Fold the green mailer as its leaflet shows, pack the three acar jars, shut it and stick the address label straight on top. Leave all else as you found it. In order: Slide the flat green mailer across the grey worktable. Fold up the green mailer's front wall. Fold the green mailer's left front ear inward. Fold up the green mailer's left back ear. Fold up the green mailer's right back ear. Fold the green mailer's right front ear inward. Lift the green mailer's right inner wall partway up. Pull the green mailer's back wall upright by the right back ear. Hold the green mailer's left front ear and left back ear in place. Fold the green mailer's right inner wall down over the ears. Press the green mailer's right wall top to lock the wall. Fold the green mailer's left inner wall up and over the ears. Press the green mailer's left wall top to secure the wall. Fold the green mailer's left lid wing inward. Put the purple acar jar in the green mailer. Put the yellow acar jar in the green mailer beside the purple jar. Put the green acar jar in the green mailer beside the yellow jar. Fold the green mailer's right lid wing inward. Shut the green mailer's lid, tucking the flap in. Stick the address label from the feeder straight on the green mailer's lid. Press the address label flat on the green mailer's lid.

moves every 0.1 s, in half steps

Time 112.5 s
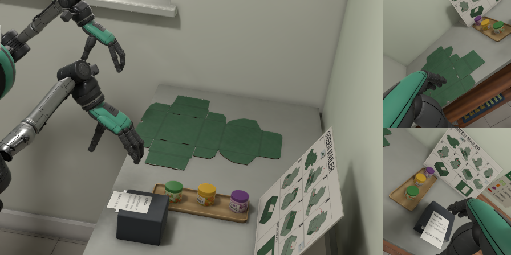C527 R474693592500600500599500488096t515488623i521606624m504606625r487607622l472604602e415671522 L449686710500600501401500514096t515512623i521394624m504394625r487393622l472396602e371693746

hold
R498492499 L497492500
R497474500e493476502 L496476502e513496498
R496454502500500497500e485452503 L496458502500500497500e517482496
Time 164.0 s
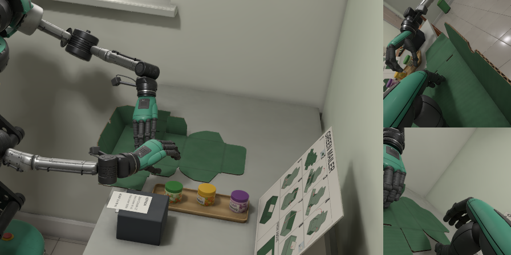C527 R504728646554567552548425546042t515518624i521575625m504575625r488575622l472577609e388718623 L486741697519598497512501599096t515520620i521389622m503388622r488388619l472390598e424697780

Rt501510499i500495500m500497500 Li500496497
Rt500502500i500499500m499500500 Lt501498500i501496497
Rt500499500 Lt501497501i501496496
Rm500501500 Li501495495
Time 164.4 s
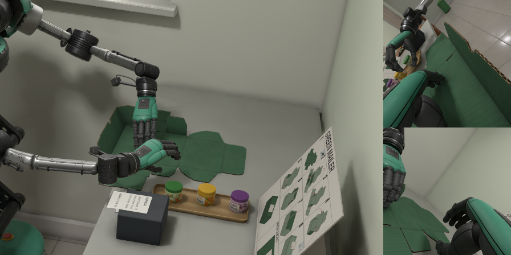C527 R505728646554567552548426546039t515520624i521573625m504575625r488575622l472577609e388718623 L486741697519598497512501599096t515520618i521386620m503387622r488388619l472390598e424697780

Ri500501500 Lt501496501i501495495m501501501
R503500500 Lt501498501i500499499m501500500
Lt501491503i500507504m501502501
Lt501481505i499514506m501505501
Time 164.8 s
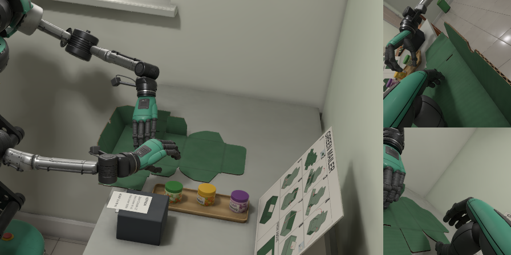C527 R505727646554567552548426546040t515519624i521574625m504575625r488575622l472577609e388717623 L487741697520598497512500599096t515520619i521388620m504387621r488388619l472390598e424697780

Lt501470506i499517506m500508502
Lt501473506i500513505
Lt502478505i500510503m500504501
R506506500 Lt502485503i500507502
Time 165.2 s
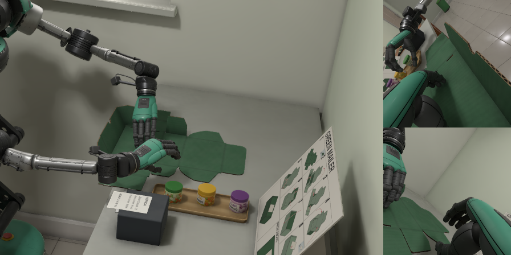C527 R504727646554567552548426546040t515519624i521574625m504575625r488575622l472577609e388717623 L486740697520598498512500599096t512511622i520393622m504394623r488388619l472390598e424697780

R508512499 Lt503490503i501505502
R509522502 Lt503493502i501503501m500498500
R506532505 Lt503496501i501501501m500497500
R504534508 Lt502499501i501499500m500497500
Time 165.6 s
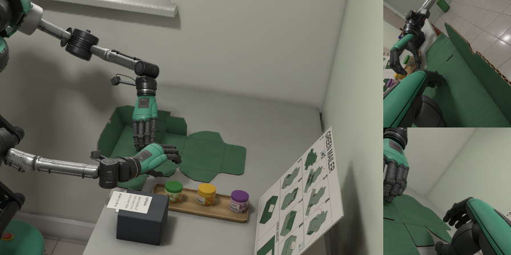C527 R505732647554567552548425546040t515519624i521574625m504575625r488575622l472577609e389717625 L486740697520598498512500599096t513511622i520394623m504392623r488388619l472390598e424697780

R504528511 Lt502501500i501498499m500497499
R505520512 Lt502502499i501497499
R506510515 Lt502503499
R504508517 Lt503503499m500499500
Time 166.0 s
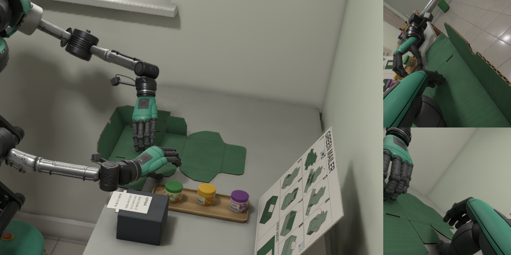C527 R506735649554567552548425546038t515522624i521574625m504575625r488575622l472577609e390718627 L486740696520598498512500599096t512513621i520391622m504389622r488388619l472390598e424697780

R504506517t500497501e498500499 Li501499499
R504506514t500496501
Rt501496501 Lt503502500i501499500
R504504508t502496501 Lt503499501i501500501
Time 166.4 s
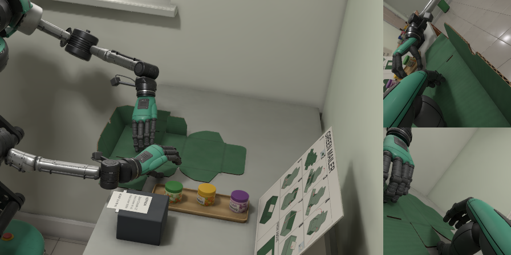C527 R506734650554567551548426546039t513521624i521574625m504575625r488575622l472577609e389718626 L486740696520598498512500599096t512515620i521390621m503389622r488388619l472390598e424697780

R505500507 Lt503496501i501502501m501501500
R503496505t503496501 Lt503497501m501500500
R503492505 Lt503499500i500501500
R502488504t504499500 Lt503500500
